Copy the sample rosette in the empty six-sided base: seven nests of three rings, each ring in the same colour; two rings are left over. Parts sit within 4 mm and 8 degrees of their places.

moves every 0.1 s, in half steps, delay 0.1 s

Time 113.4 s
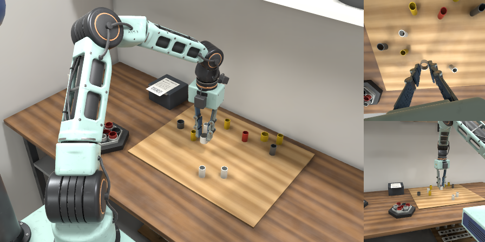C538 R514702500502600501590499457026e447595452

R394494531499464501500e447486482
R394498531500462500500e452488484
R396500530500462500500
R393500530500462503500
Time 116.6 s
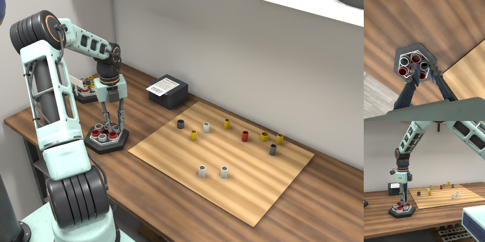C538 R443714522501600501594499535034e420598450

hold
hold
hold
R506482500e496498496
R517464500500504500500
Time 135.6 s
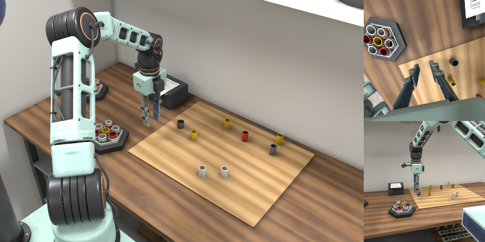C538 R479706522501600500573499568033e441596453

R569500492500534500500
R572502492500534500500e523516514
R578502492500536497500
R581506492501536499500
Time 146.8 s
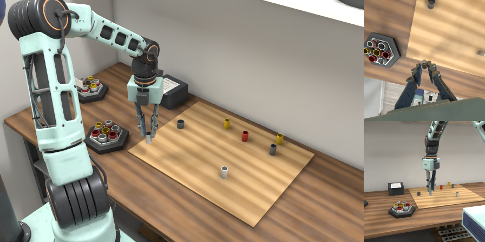C538 R470697496501600500600499491020e428581433

R400500545500466503500
R403500545501468501500e469512506
R400500545501468501500e463518509
R400504545500470500500
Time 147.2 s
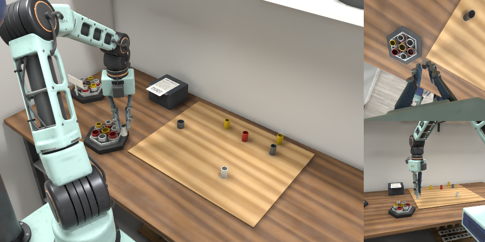C538 R448697506501600500599499516020e421584434

R404504544501472501500
R417508539501478501500
R432512532500484503500
R455518520500490503500
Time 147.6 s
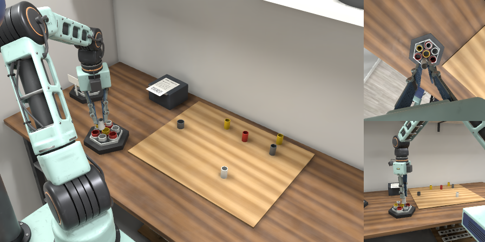C538 R430699514501600500594499533020e415589437

R476520510
R492512503501498501500
R499506501
hold
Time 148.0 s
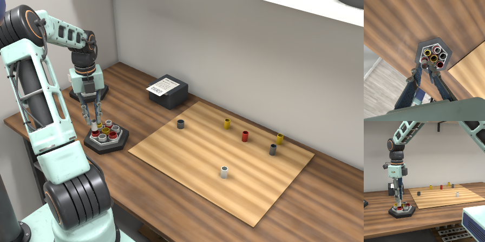C538 R427702516500600500594500535020e414591439

hold
R501504499
R501510499
R500512500
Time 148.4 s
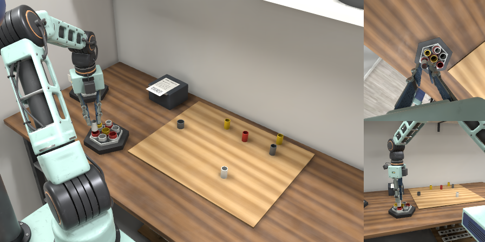C538 R427703516500600500594500535020e414591439

R501510501
R501510501
R500512500e492508503
R500518500
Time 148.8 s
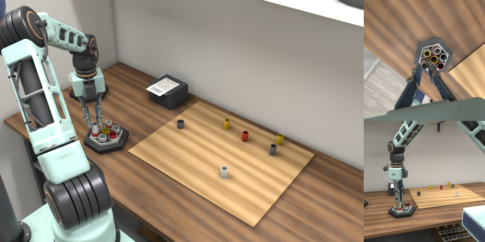C538 R427705516500600500594500535020e413592440

R500524500
R500526500
R500522500
R500512500
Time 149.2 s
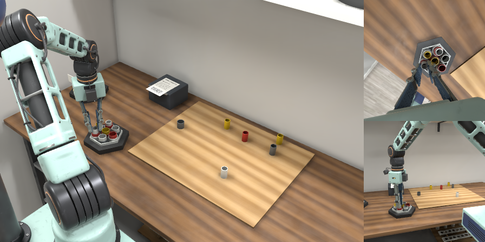C538 R427710516500600500594500535020e413594442

hold
hold
R500502500500500500513
hold
hold
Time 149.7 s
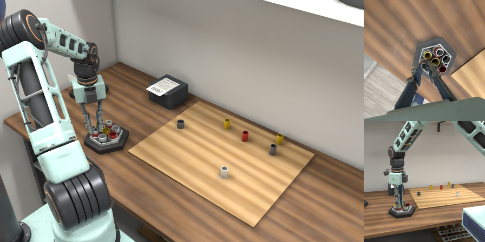C538 R427711516500600500594500535020e413595443

hold
hold
hold
hold
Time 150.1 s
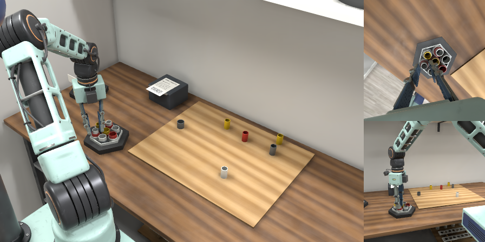C538 R427711516500600500594500535033e413595443

hold
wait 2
R511484500
R527470504500502500500
R560474511500506500500
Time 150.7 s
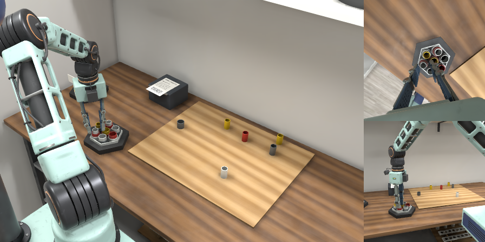C538 R430708516500600500594500535033e414593442

R589488517501508499500
R605496519503510500500e540504525
R609496517501512501500e541508529
R611498519501514501500
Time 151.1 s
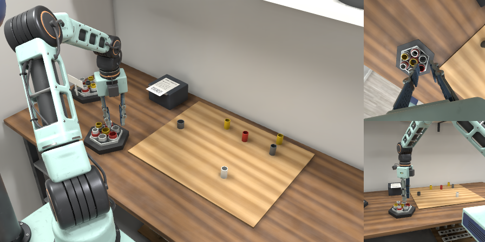C538 R451706520500600501596499528033e423594447

R609500520503514500500
R608502519503514500500
R609500520503516500500
R608500519503516500500
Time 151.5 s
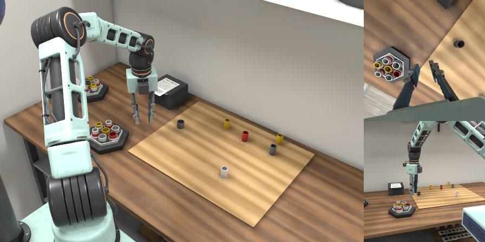C538 R475706523500600502599500517033e435598454

R608500519504514499500e550528529
R608500519501514499500
R606500520503516500500
R608500519504516499500
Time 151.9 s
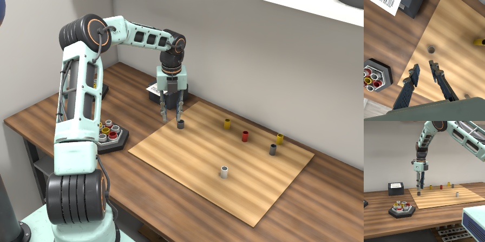C538 R498706527500600504600500505033e447605460

R611500519504514499500
R608502519503514500500
R609504520503514500500
R608506519504512499500
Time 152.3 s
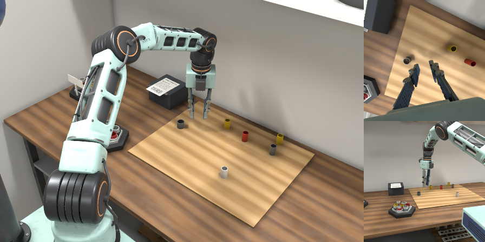C538 R522706531501600505600500495033e464615464

R603510517503510497500
R588520516501508499500
R568530513503508500500
R538534507
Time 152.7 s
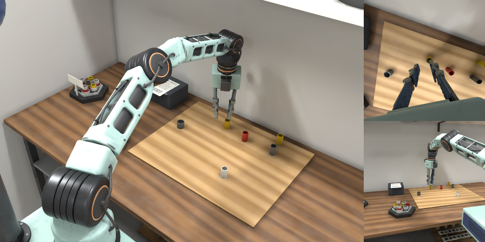C538 R541710534501600505599499488033e482630465

R513530504
R500518503
hold
hold
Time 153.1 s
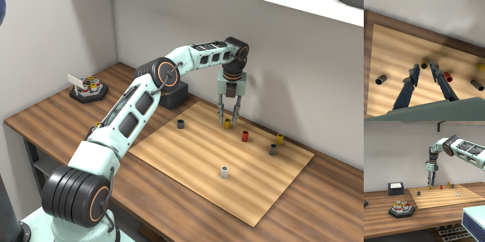C538 R543715534502600506599499487033e483633465

hold
R501500501500500500483
hold
hold
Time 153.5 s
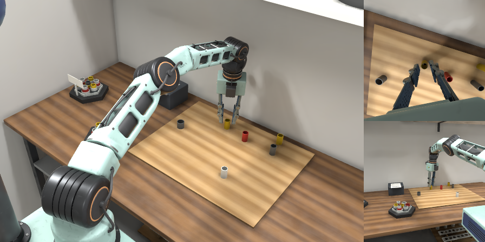C538 R543715535502600507599499487025e484633465

hold
hold
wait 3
R497476500500496500500
R490450499500490500500e484474496
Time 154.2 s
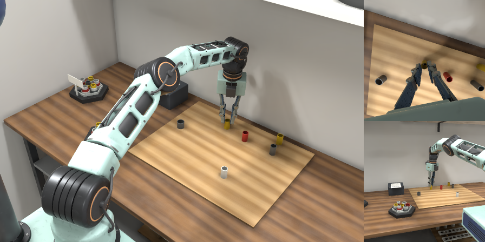C538 R543714535502600506599499488020e483632465

R466432492500482500500e460446498
R440434487499474499500
R418448481499468499500
R402466477497464500500
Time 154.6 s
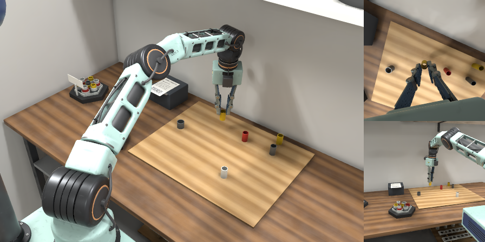C538 R534701533501600508600498503020e471617463

R399484477499462501500
R402494477499460501500
R408498477499462501500
R411498480497462500500e447460477
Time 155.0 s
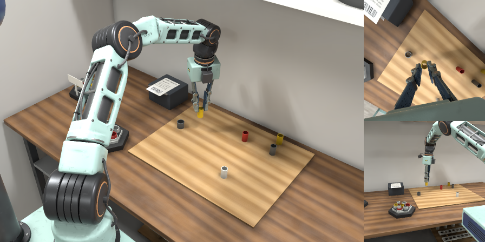C538 R513698528499600507595499532020e457602458

R413500480497462500500e452466478
R413500480499462501500e459466474
R416498480499462501500e464466471
R416500480499462501500e466470472
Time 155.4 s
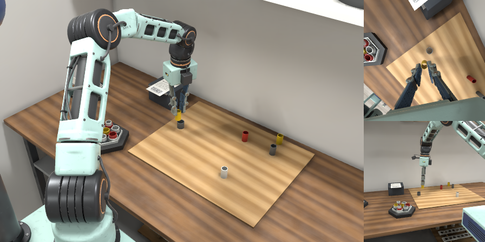C538 R494697524497600506582499557020e447595452

R415500481500462500500
R416500480500462500500
R413498480499462501500
R411500480499462501500
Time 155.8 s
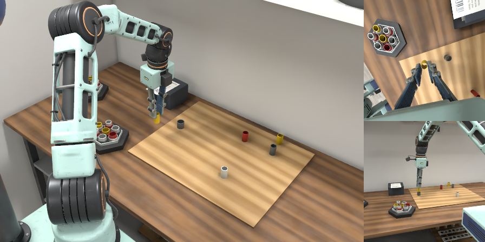C538 R476698520496600505562499578020e441588445

R406500478500462500500
R402500477500462500500
R398502476499464501500e464486474
R396506474499466501500
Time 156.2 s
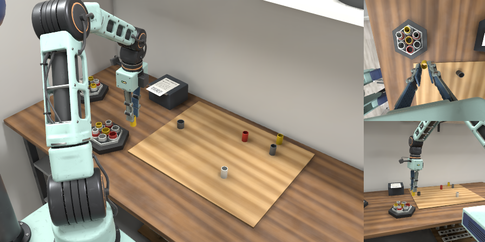C538 R455698515495600504538499593020e434584439

R408508477499470501500
R426510481500478500500
R449518486499486501500
R473520493500492500500
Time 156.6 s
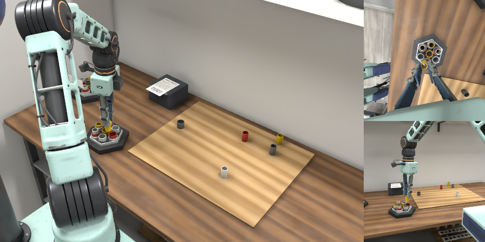C538 R436700511494600502519499598020e429583436

R490514499
hold
hold
hold
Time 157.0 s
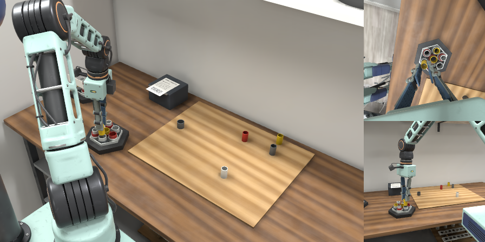C538 R434702510494600502516499599020e429584437

R500506500
R500510500
R500512500
R500510500
R500510500
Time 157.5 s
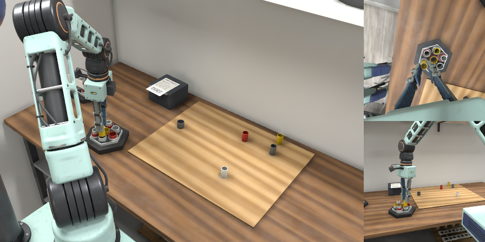C538 R434704510494600502516499599020e429584438

R500512500
R500518500
R500522500
R500524500
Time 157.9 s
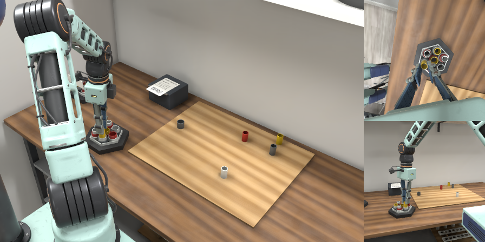C538 R434707510494600502517499599020e429586439

R500524500
R500514500
R501504499
hold
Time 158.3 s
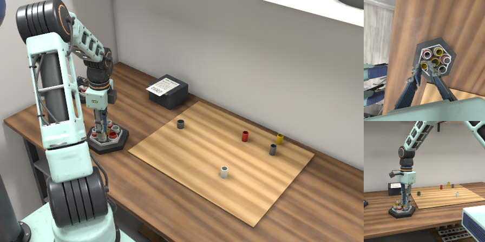C538 R434711510494600502516499599020e429587441

hold
R500500500500500500513
hold
hold
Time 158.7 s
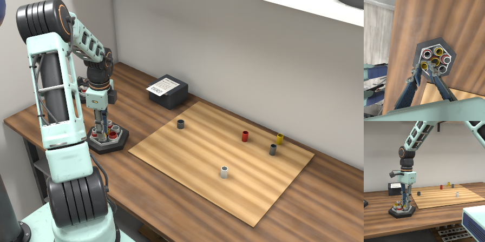C538 R434711510494600502516499599027e429587441

hold
hold
hold
R510484498500502500500
R525470491500506500500
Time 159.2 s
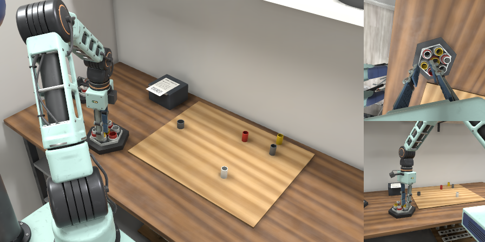C538 R434711510494600502517499599033e429586440

R555474478499516499500e512482479
R582488468499528499500e520484483
R592496466499534499500e525486486
R596496468499536499500e527488490
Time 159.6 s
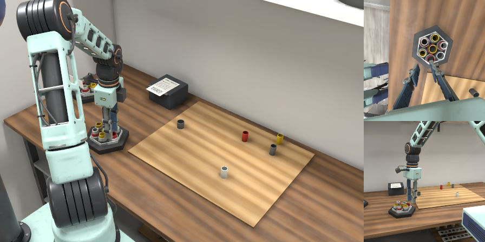C538 R448707505495600503532499595033e434582436

R589498469499536499500e523492494
R583500469499538499500
R580500469500538497500
R579500471499538496500
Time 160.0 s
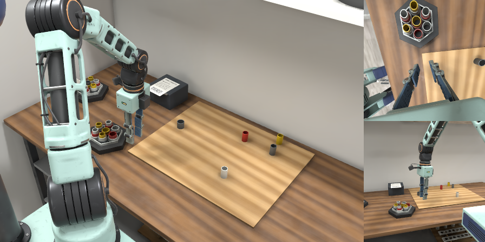C538 R467706498496600503557499582033e439581435

R576500471497536497500
R573500474499536499500
R575500472499538499500e513506510
R575502472497538497500
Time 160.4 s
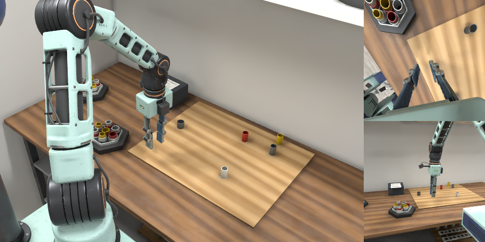C538 R484706491498600504578499563033e443581436

R573500474497536497500
R575500472499536499500
R576500471499536499500
R579500471499536499500
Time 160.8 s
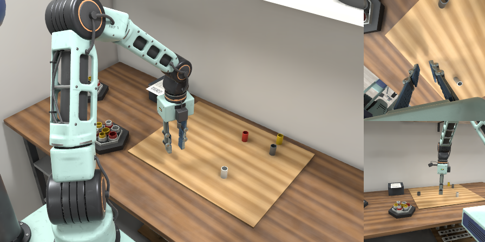C538 R500706485500600502592499539033e448583438

R585500471499538499500e529518522
R586502469497538500500e531522525
R592506466499536499500e541524526
R593512465499534499500
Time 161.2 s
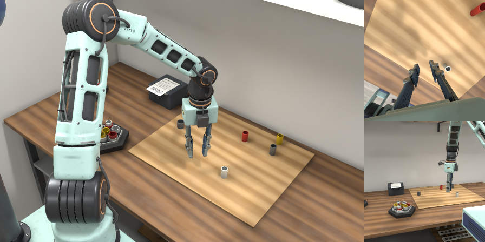C538 R518706478500600501599500512033e456587443

R582520468499530499500
R563530478499522499500
R534532488500512500500
R511530497
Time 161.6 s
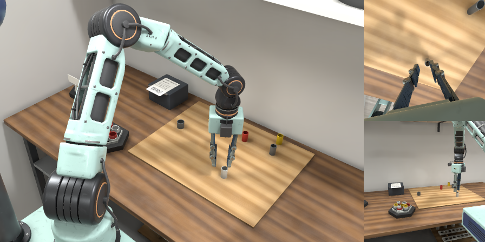C538 R534711472500600500600500492033e466593448

R500518500
hold
hold
hold
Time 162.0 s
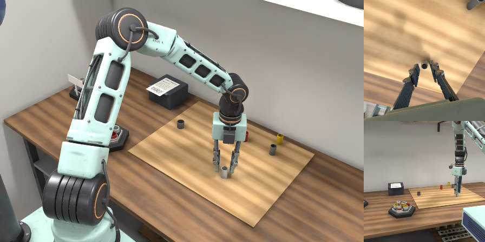C538 R535715472500600500600500491033e466594449

R500500500499500499482
hold
R500500500
hold
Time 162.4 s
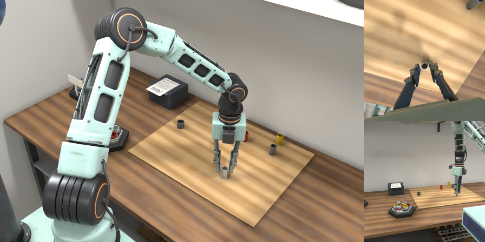C538 R535715472501600499600499491020e466594449

hold
hold
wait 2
R499476501501502501500
R493452504501504501500e479480485
